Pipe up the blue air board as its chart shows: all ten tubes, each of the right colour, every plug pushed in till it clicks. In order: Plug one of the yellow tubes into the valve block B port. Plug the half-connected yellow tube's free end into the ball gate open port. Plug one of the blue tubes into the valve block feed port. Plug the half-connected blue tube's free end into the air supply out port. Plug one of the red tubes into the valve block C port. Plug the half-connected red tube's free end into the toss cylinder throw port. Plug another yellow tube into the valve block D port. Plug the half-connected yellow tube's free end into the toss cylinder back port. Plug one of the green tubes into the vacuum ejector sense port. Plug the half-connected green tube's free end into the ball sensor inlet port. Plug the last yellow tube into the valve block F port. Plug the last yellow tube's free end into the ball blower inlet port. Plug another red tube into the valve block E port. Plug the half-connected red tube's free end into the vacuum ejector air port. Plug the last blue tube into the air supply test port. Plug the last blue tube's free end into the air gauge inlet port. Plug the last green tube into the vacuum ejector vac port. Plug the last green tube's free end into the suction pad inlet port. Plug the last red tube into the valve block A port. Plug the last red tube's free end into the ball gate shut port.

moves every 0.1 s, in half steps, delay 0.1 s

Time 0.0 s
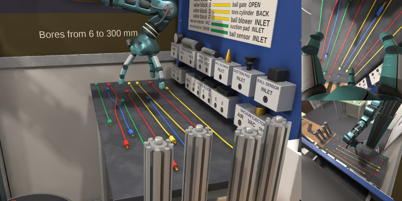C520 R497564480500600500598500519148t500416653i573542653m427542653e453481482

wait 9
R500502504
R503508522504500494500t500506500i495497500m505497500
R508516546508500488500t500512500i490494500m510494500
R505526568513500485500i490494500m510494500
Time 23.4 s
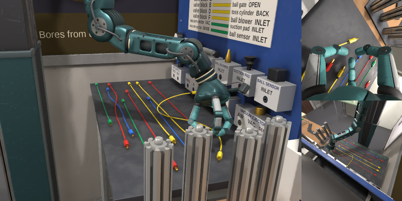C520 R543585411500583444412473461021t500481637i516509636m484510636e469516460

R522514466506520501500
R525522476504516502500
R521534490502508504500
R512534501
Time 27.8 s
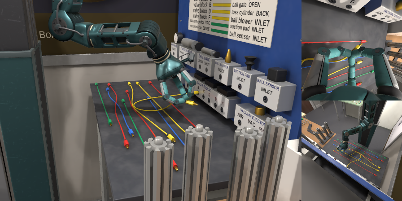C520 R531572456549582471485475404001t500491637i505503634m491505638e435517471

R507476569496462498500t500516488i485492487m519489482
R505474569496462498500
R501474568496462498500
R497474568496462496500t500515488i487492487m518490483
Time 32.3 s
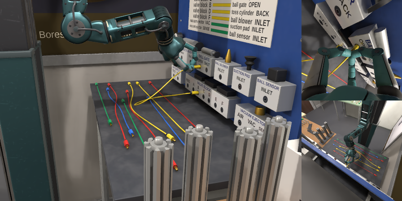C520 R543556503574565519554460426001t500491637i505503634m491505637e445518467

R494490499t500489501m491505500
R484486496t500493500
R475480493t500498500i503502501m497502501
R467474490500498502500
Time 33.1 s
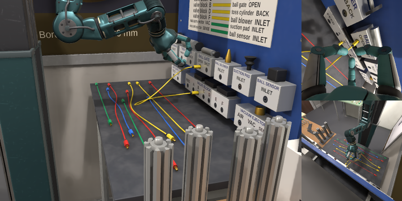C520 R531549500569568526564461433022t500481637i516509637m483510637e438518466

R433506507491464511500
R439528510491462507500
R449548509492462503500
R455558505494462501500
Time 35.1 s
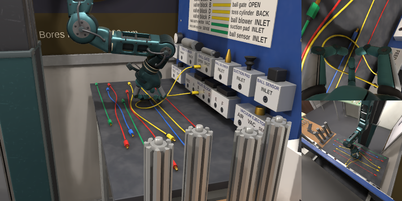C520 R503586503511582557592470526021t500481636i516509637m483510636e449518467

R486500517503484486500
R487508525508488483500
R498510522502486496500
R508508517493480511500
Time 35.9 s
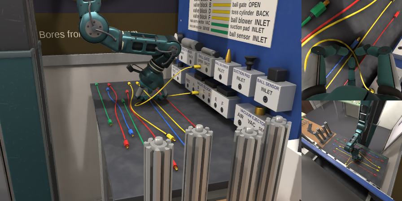C520 R502589508494584554581473552021t500481636i516509637m483510636e458518470

R498520500496490500500
R500522502
R499516514
R497508526
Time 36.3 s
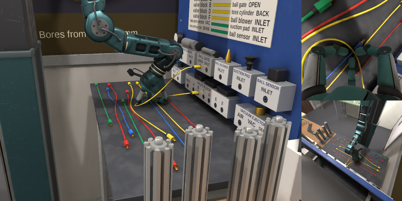C520 R502593509492585552578473556020t500481636i516509637m484509635e461518471

R496506524
R497506514t500502501i497498500m501500502
R497508508t500504501i495497500m503499502
R498510504t500504501
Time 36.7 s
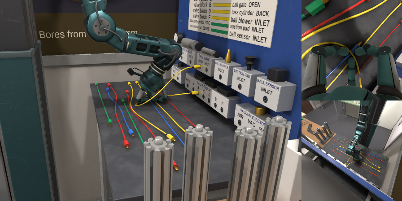C520 R502593512492585551579474556016t500483636i514508637m486508635e461518472

Rt500504500i495497499m503498501
R498510502t500504500i499500500m503498501
R498512502t500505500m503498501
Rt500505500m503498501
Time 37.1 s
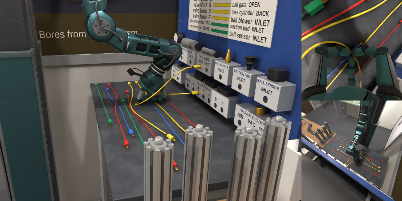C520 R502593512492585552578473556009t500488636i513507636m490506635e461518472

Rt500505500m499501501
R498510502t500500499m499500501
R498504498t500503498i495497497m504498498
R499498492500500502500
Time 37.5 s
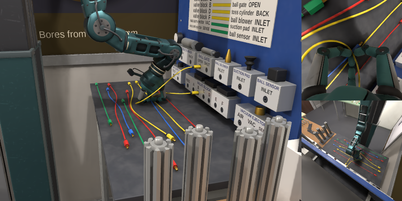C520 R502593512492585552578473556007t500490636i513507636m490506636e461518471

R502494480t500503498
R507492469502500502500t500504498i496498498m504498498
R508488463510500503500t500504498i495497498m504498498
R507486469516500504500t500504498i495497497m505497497
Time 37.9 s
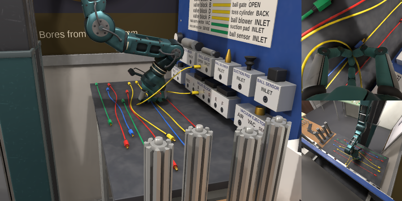C520 R503591506491583554578473556002t500492636i510506635m493504635e461518470

R497486510512500501500t500504497i494497496
R489484551t500505496i493496495m506497496
R487490549500500500500
R494496521t500506496i492495495m507496496
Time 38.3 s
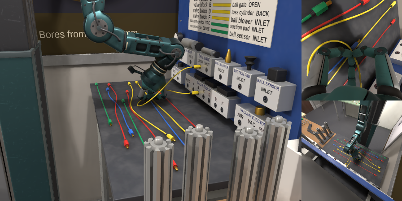C520 R501589512490581558579470554001t500492636i509505635m493504634e460518470

Rt500505497i493496496m505497497
hold
Rt500506496m506497496
hold
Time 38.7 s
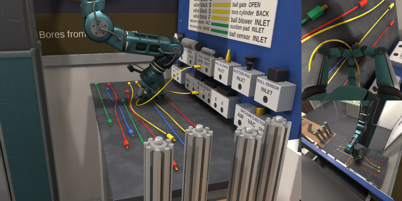C520 R501588512490580559579470554001t500492636i509505636m494504635e460518470

R500498502500502500500
R500492500500508498500t500502498i496498497m502499498
R500488498499516494500t500494499i502501499m495503500
R500486496499522488500t500489500i507504500m490506501
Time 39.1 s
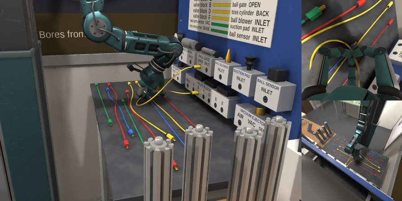C520 R502587512495581559581469550001t500492636i510506635m493504635e457518470

R501486494500526484500t500489501i507504501m490506502
R503490494502528482500t500492501i506504502m492505502
R505496494506528483500t500497500i503502501m497502501
R506500497513530491500i501500500
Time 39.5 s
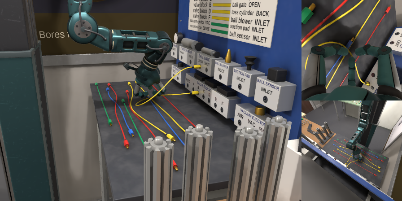C520 R503585511516579559585458533022t500480636i517510636m483510637e446518467

R506504497516530500500t500501500
R505504488515524512500
R504500476508514519500
R503496470498500518500
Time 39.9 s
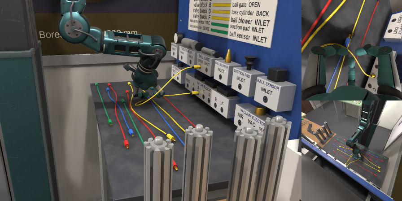C520 R504585508522575562591462514022t500481636i517510636m483510637e444518467

R501496470489490513500
R500502480487486509500
R501506490489488507500
R500506496494492503500
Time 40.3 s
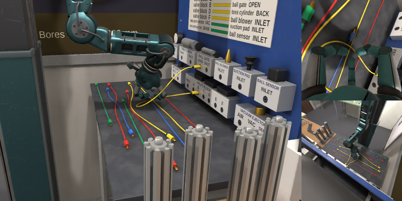C520 R504586504511581558593470523022t500481636i517510636m483510637e450518468

hold
hold
hold
R497482514495504493500
R495466530491506487500
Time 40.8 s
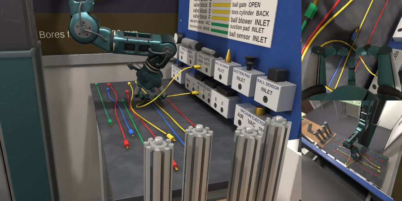C520 R504586504511581557592470525022t500481636i517510636m483510637e449518467

R489458547490504481500
R486468557492500479500
R485504549501490492500
R489542531509480507500
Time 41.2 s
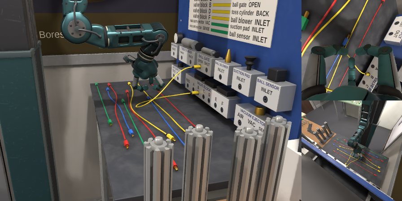C520 R502579514522583551588460526022t500481636i517510636m483510637e444518465

R496544516506478519500
R503526506498482520500
R506522503494486515500
R502530502493488509500
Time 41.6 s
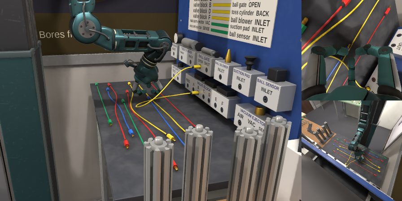C520 R501586517505584555588470537022t500481636i517510636m483510637e454518469

R498530500
R502524500
R516514504
R527504507
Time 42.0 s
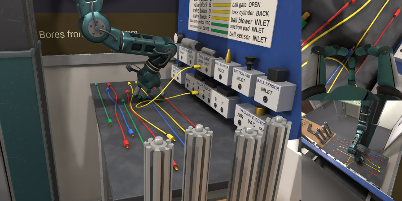C520 R501592517501585553587473542022t500481636i517510636m483510637e459518471

R524500504
R506500501
R473500493
R449500487
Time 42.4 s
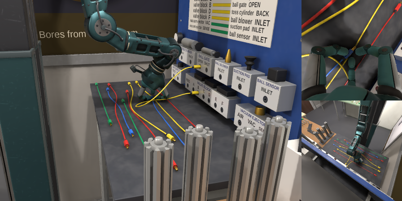C520 R504592518501585553587473542022t500481636i517510636m483510637e459518471

R459500490
R485500494
R507504491
R516508482t500502500i498499500m502499500
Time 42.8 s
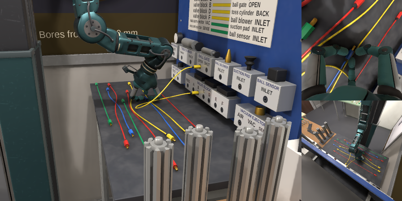C520 R498592516501585553587473542021t500481636i517510636m483510636e455518469

R514510481t500505500i496498500m504498500
R508510485m503498501
R503510490t500504501i496498501m503499502
R500510496t500499501i496498501m498501502
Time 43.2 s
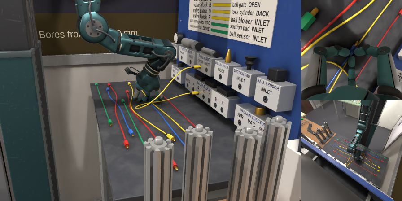C520 R500593513501585553587473542011t500486636i514508636m489506635e456518470

R498512498t500499500i499500500m499501501
Rt500503498i495497497m504498498
R498512498
R498510498t500504498i495497497
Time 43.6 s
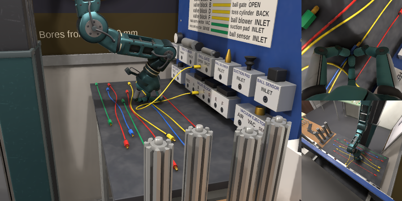C520 R500593512501585553587473542010t500486636i512507636m490506635e456518470

R498504498m504497498
R498496498t500505498i496498498m505497497
R498484500t500506497i496498498m506497496
R498472500t500506496i496497497m507496495
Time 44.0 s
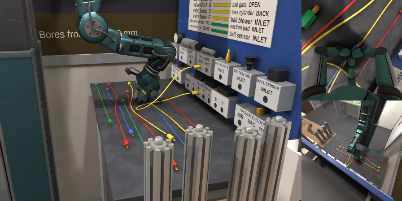C520 R500592512501585552587474542006t500487636i508505633m490506636e455518469

R498478500t500507496i495497498m508496495
R500490500t500507495i495497497m509495494
Rt500507496m509495494
Rt500507495i495497497m510494492
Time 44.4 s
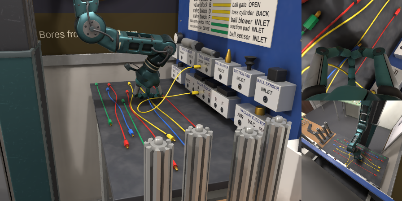C520 R500589512501585553587473542002t500489636i506503632m491505636e454518469

Rt500508495m511494492
Ri494496496m512493491
R500498500t500509494i493496495
R498492500500508500500t500510494i492496495m513492490
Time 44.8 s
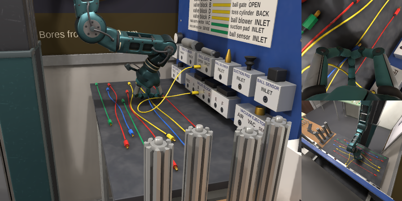C520 R500589512501585553587473542001t500490636i505503632m491505636e454518469

R500486500502518500500t500510493i492495494m514492489
R500478500504526498500t500511492i491495493m515491488
R500470502504530496500t500512492i490494492m516491487
R504458504505534494500
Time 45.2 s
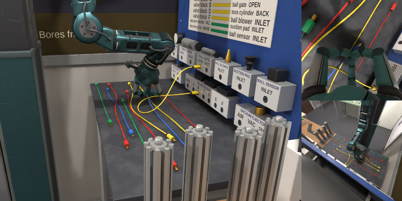C520 R500585512509584553592472529001t500490636i505503633m491505637e448518467

R509446507505536492500t500513491i489494491m517490485
R517430512505536490500t500514490i488493490m518490484
R524418517505534488500
R532420523505534490500
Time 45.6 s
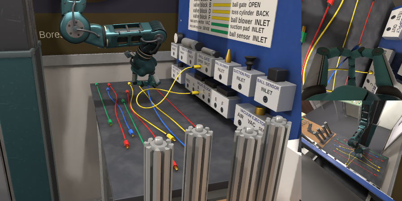C520 R503572514527581551594466503001t500490637i505503634m491505637e441518465

R535434528505534492500t500516488i486492487m520488481
R537456528503536494500t500515489i487493489m519489483
R536476526504536498500
R532500523506536501500
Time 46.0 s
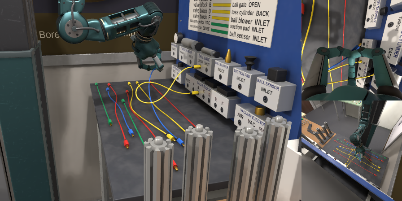C520 R511560519544579543590462479000t500490637i505503634m491505638e443518464

R528522521506536501500
R526546517506536501500t500516487i486492487m520488481
R525560515508536501500t500517486i484491485m522487479
R527570513508534501500t500519484i482490482m524486475
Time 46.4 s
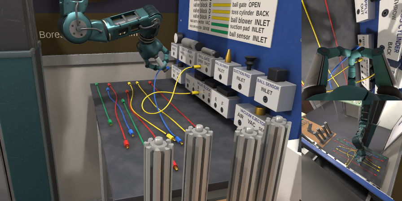C520 R518566523553578534581464454000t500490637i505503634m491505638e444518464

R529574511506534501500t500520483i482489481m525486474
R531564509506532499500
R531550509506528499500
R529532509504522498500
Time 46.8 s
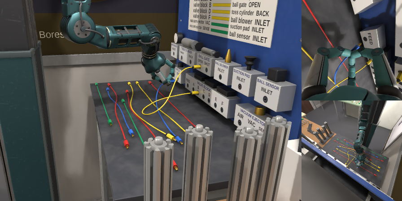C520 R524580525560576523568467434000t500490637i504503634m491505638e447518466

R527516509502516498500
R516506504500510498500
Rt500517486i485491485m522488479
R500500500t500515488i487492488m519489482
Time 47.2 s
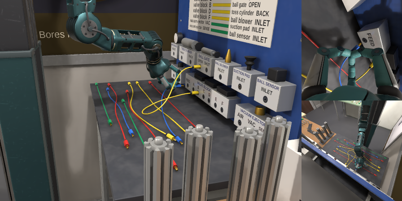C520 R529583527563575518560467427000t500490637i504503634m491505638e450518467

hold
R502498502
R514492505499502506500
R525488511497506512500
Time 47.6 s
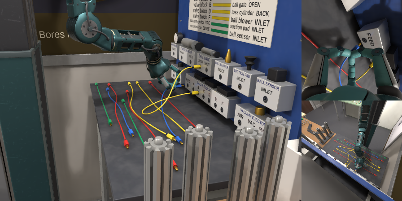C520 R529583527563576518560467427000t500490638i505503634m491505638e451518468

R523496506t500516488i486492487m520488481
R516508500t500515488i487492488m519489482
R509512495
R508508497
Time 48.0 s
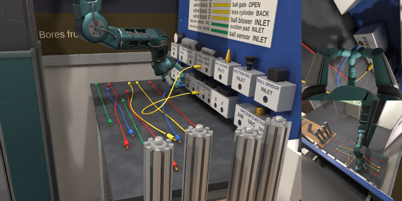C520 R533583528559579515560469426000t500490638i504503634m491505638e455518471

R506502499503500490500
R506494503506500479500t500516488i486492487m520488481
R509494507507500473500t500517486i484491485m522487478
R515494508507500473500t500516488i486492487m520488481
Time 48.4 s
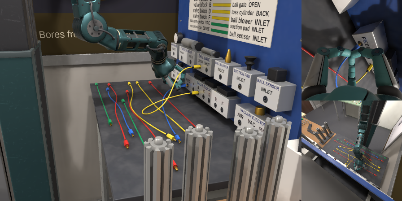C520 R534583528567573517557465425000t500490638i505503634m491505638e452518469

R514496505506500481500t500517486i484491484m522487478
Rt500519484i482490482m524486476
Rt500520483i481489480m525486474
hold
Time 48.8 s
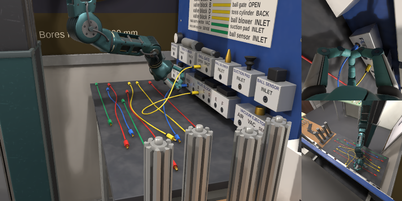C520 R535583528574565519553462424000t500490638i505503634m491505638e450518468

R512496503
R517494506
R523494506
R529494509
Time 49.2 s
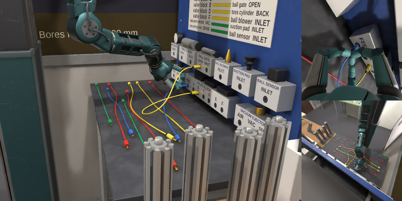C520 R535583528573565519553462424000t500490637i505503634m491505638e451518468

R533494510
R529494509
Ri481489481
hold
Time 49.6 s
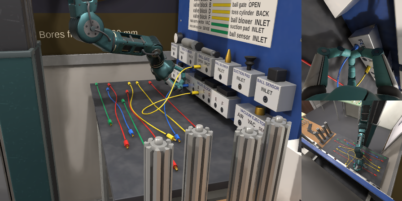C520 R536583528573566519554462425000t500490637i504503634m491505638e452518469

hold
R514496505500500498500t500517485i484491483m523487477
R504498500500498500500t500507492i494497493m512493488
R502498500t500495497i507504500m498501496
R500496500t500491499i512507502m493504498
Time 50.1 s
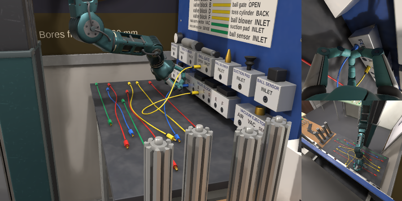C520 R536583528573566519554462425001t500489636i505503633m491505637e452518469

R494490499t500490501m491505500
R484486498t500493502
R474480495t500498500m497502501
R467472491500502500500
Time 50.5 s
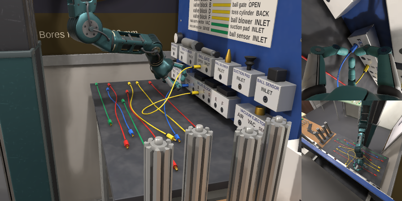C520 R534580528573566520554462425022t500480637i516509636m483510636e449518467

R462460480500514504500t500501500
R463446468499524508500
R473430453501532510500
R486420438503536510500
